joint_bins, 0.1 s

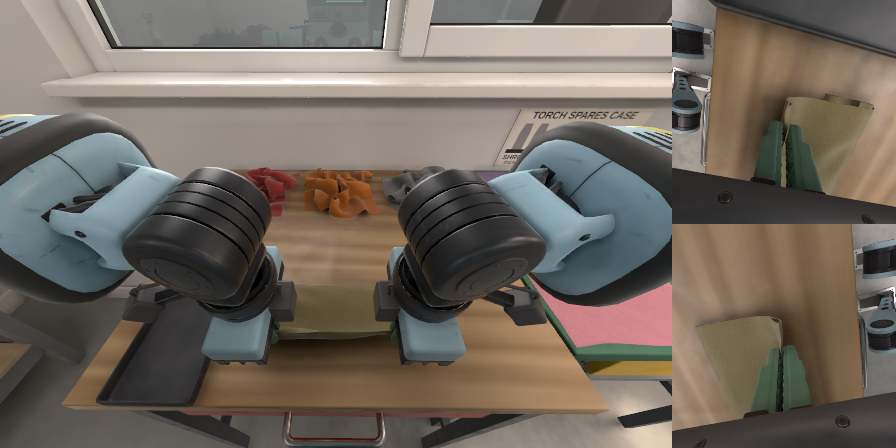R joints 139 31 -91 131 96 -88 11, 384 -88 827, 10 0 -100, -99 2 -10, 3. L joints 143 31 -94 131 97 -85 9, 385 90 828, 10 1 -99, 99 -1 10, 6. Torso joints 243. Base. Head 0 42. Camera 247 0 1149, 74 0 -67, 0 -100 0

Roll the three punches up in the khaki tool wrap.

130 128 126 129 128 129 130 12 128 128 128 130 127 128 130 12 126 128 128 128 128 128
